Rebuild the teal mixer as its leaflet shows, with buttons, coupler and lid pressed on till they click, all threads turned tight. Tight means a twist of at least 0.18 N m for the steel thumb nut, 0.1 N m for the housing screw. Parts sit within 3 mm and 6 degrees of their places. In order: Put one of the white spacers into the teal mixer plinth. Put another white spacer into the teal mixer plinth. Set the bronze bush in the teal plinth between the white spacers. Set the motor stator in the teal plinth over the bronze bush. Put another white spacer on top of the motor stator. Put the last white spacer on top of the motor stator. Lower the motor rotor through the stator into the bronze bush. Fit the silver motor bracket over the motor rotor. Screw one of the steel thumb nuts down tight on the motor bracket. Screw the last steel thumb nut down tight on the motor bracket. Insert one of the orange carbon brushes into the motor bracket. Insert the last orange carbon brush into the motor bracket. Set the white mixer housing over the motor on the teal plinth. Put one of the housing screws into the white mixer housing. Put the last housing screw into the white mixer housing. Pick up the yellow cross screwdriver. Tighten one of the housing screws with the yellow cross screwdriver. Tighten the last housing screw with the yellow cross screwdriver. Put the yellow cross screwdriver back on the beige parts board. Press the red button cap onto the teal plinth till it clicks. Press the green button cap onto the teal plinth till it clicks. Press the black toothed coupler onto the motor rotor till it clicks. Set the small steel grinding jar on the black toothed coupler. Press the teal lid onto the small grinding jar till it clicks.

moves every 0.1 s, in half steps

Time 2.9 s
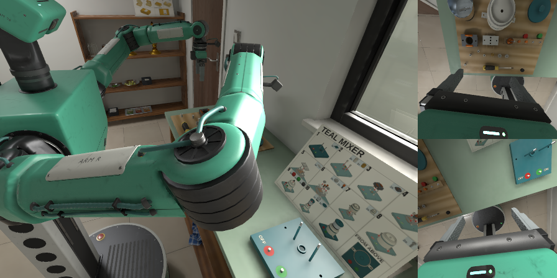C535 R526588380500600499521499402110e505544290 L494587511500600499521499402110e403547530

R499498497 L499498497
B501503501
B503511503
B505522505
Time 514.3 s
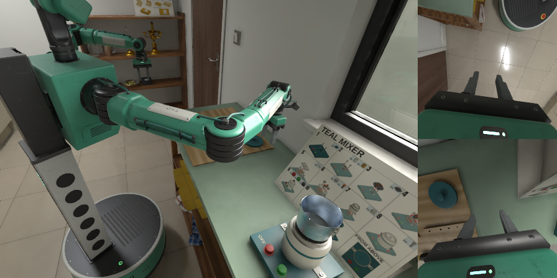C535 R569630435500600498536498407056e516578359 L400618584499600500406499465040e307553580

R490532600503500499500
R490530600501500498494
R490530600
R489532599500500500496
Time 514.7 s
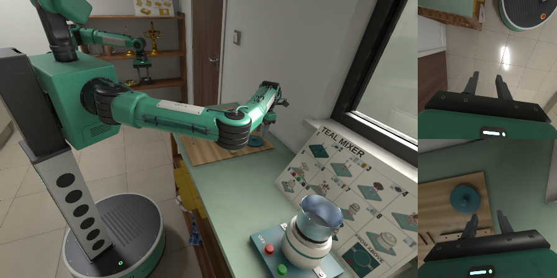C535 R568637457500600499536499407045e522580377 L400618584499600500406499465040e307553580

R490534589
R492532574503500499500
R497532543e505508540
R497530514
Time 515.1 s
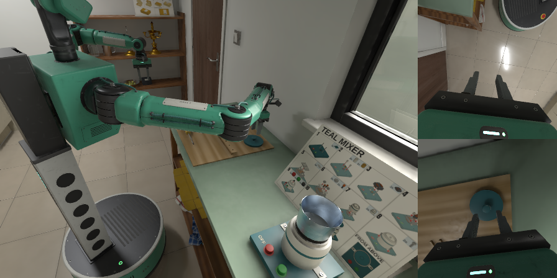C535 R567645473500600499536499407041e525584390 L400618584499600500406499465040e307553580

R497516501
hold
hold
hold
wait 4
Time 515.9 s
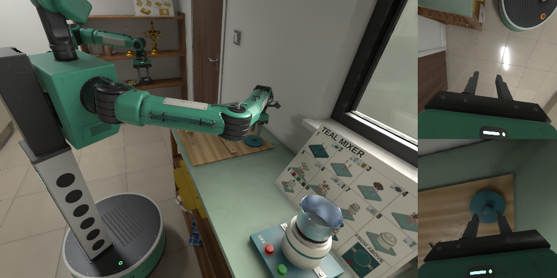C535 R566648474500600500536500407041e525584390 L400618584499600500406499465040e307552580

R499498497
hold
R499498497
hold
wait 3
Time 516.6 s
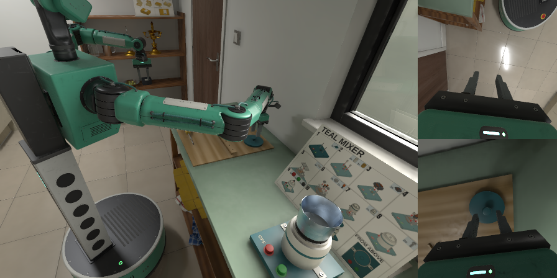C535 R567648473500600500536500407041e525584390 L400618584499600500406499465040e307552580

hold
R496512500
R494526499
R496534500
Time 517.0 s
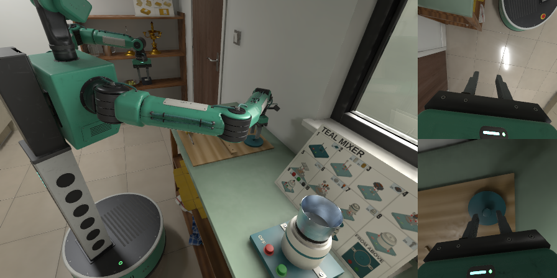C535 R566652473500600500536500407041e525585390 L400618584499600500406499465040e307552580

R497532501
R498528499
R498520499
R498510499
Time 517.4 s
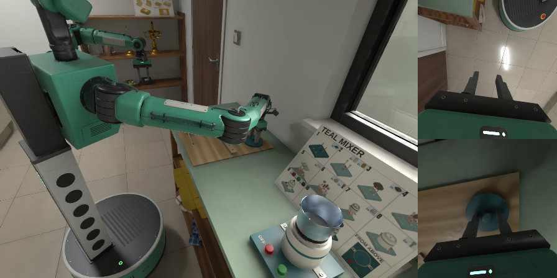C535 R566658473500600500536500407041e525588391 L400618584499600500406499465040e307552580

hold
hold
R498496499500500500476
hold
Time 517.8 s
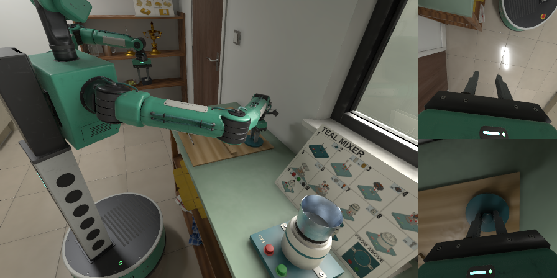C535 R566658474500600500536500407025e525588391 L400618584499600500406499465040e307552580

hold
hold
R499494497
R496480498
R496466498
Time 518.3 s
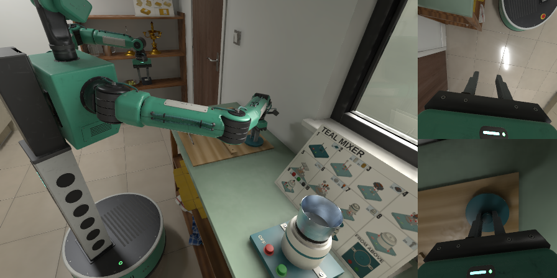C535 R566656473500600500536500407024e525587391 L400618584499600500406499465040e307552580

R498464499
R498468499
R498480499
hold
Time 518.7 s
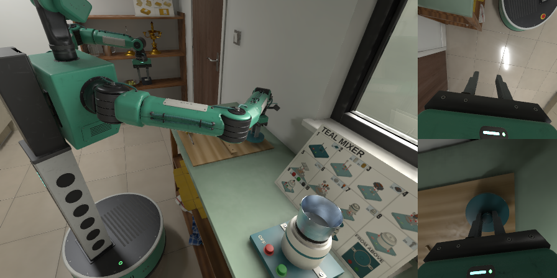C535 R566650473500600500536500407024e525586390 L400618584499600500406499465040e307552580

hold
hold
hold
R498484477
R501470449
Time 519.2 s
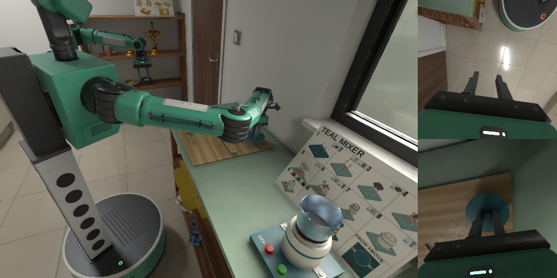C535 R566648470500600500536500407024e525585389 L400618584499600500406499465040e307552580

R502462423
R503458408
R504456402
R505458400
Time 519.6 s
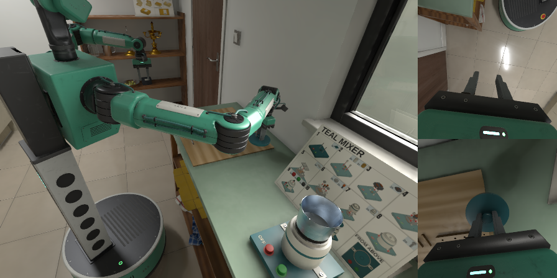C535 R567640450500600500536500407024e521582372 L400618583499600500406499465040e307552580

R505458400
R504458402
R502458401
R502458401
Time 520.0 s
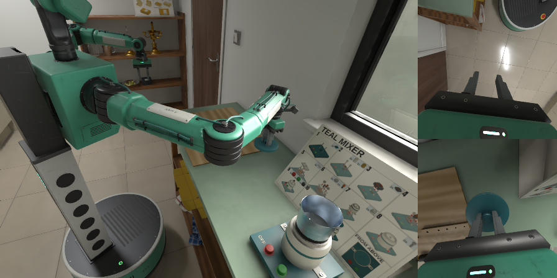C535 R568631428500600500536500407024e514578355 L400618584499600500406499465040e307552580

R502458401
R504458402
R504456402
R502458401
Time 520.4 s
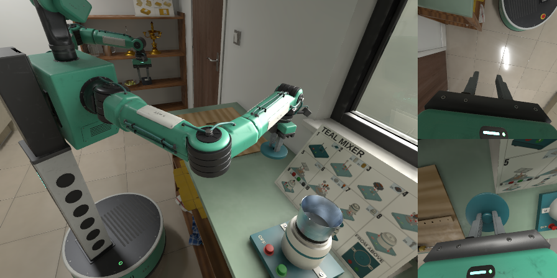C535 R570622406500600500536500407024e505576342 L400618584499600500406499465040e307552580

R502458401e464500455
R502458401e467504459
R502458403e469504464
R503458403e470502470
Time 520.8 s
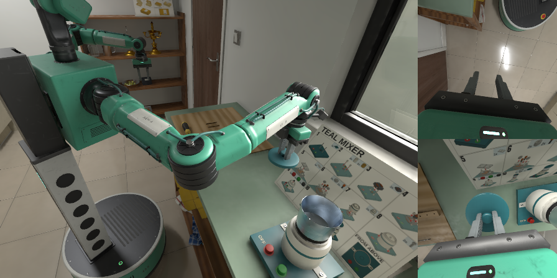C535 R571613384500600500536500407024e497576333 L400618584499600500406499465040e307553580

R502458403e473502473
R502458401498500499500e476502477
R502458401
R502458403
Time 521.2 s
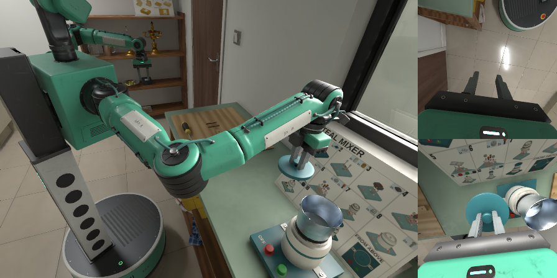C535 R572604362500600500536500407024e491576327 L400618583499600500406499465040e307553580

R503458403
R502462405
R502480416
R502500429e484482488 Le500500500
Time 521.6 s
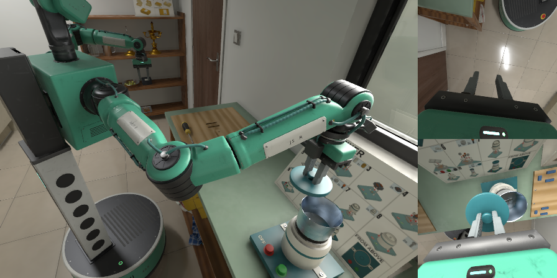C535 R573599343500600500536500407024e488576325 L400618583499600500406499465040e307553580

R499516457e484474488
R498522486 Le504504502
R498516499501500498500
hold
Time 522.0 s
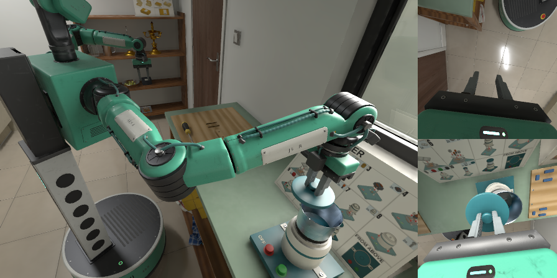C535 R573603339500600499536499407024e485573323 L400618584499600500406499465040e307553580

hold
hold
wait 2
R496496503
hold
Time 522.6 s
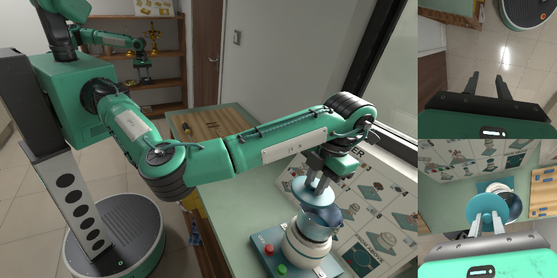C535 R573603339500600499536499407024e485573323 L400618584499600500406499465040e307553580

hold
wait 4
R501500485
R504502469
R506504461501500498500
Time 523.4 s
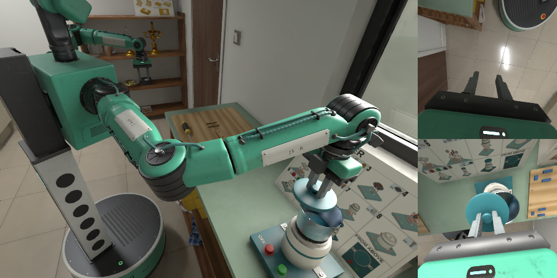C535 R574603336500600500536500407024e485573323 L400618584499600500406499465040e307553580

R507504459
R504502464
R503500477
R502500487
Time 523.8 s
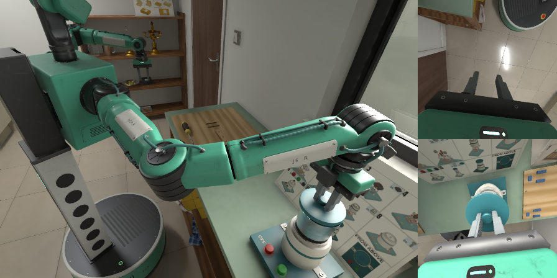C535 R576604329501600500536500407024e485573323 L400618583499600500406499465040e307553580

hold
hold
R496496500
hold
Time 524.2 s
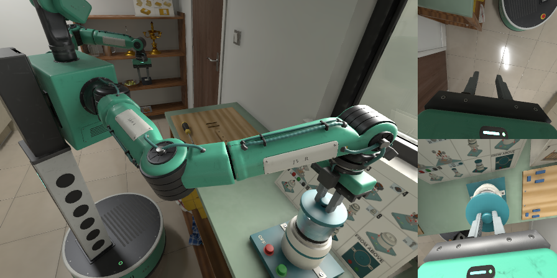C535 R576604328501600500536499407024e485573323 L400618584499600500406499465040e307553580

R496502500
R498506499
R498508499
R496508500
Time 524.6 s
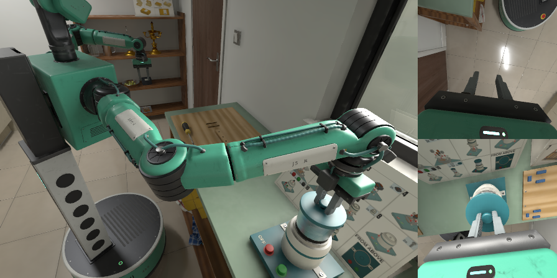C535 R576607328501600500536499407024e485573323 L400618584499600500406499465040e307553580

R496506500
hold
hold
hold
R497504501
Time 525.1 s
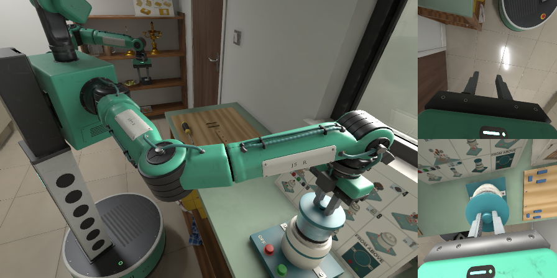C535 R576607328501600500536500407024e485573323 L400618584499600500406499465040e307553580

R498510499
R496514498
R496520498
R496526498
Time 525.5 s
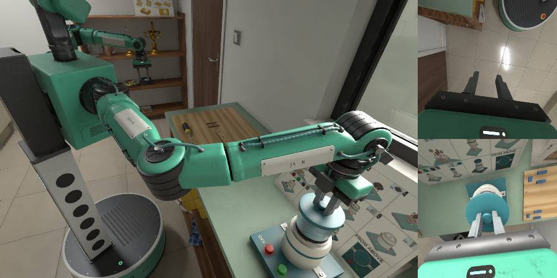C535 R576608328502600500536499407024e484573323 L399618584500600500406500465040e308553580

R496532498
hold
hold
hold
R496520498
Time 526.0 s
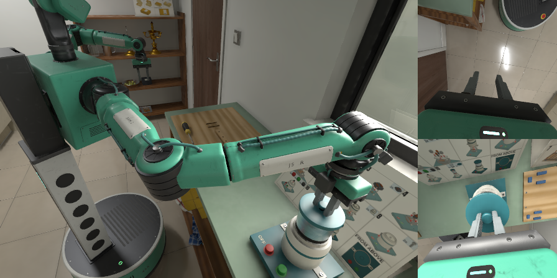C535 R576608328503600500536499407024e484573323 L399618584500600500406500465040e308553580

R496512498
R496502498
R496496498
R496494498
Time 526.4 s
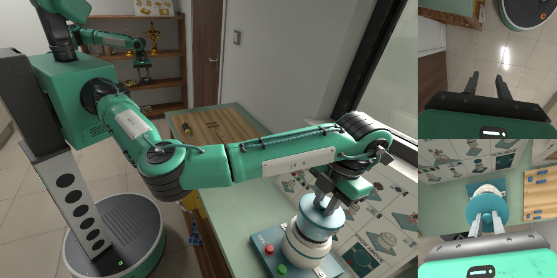C535 R576608328501600500536500407024e485573323 L400618584499600500406499465040e308553580

hold
R494494499
hold
hold
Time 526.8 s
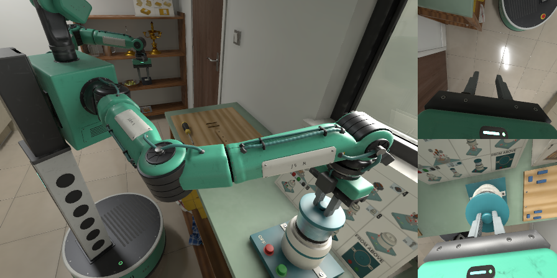C535 R576608328501600500536500407024e484573323 L400618584499600500406499465040e307553580

hold
R496496500500502500514
hold
hold
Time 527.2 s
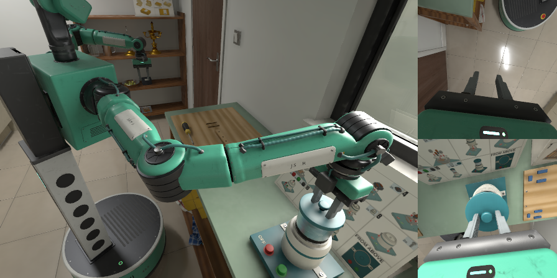C535 R576608328501600500535500406038e484573323 L400618584499600500406499465040e307553580

hold
R497486501
R497466501
R487450494
